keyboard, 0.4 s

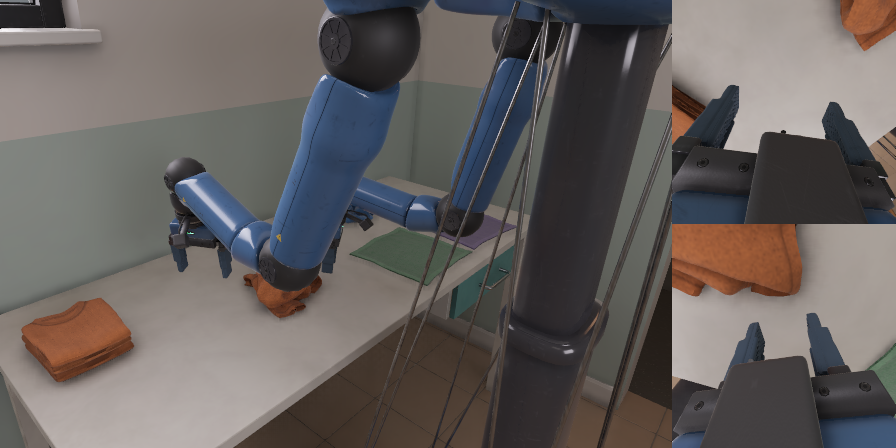R -7 610 1141, -8 100 0, 12 1 99, 49. L -278 522 947, 4 99 17, 97 0 -22, 94. Base. Camera 1484, 1 40 92, 100 -2 0

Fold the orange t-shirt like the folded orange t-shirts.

R> a13 f18 s21 k1 e14 l3 x12
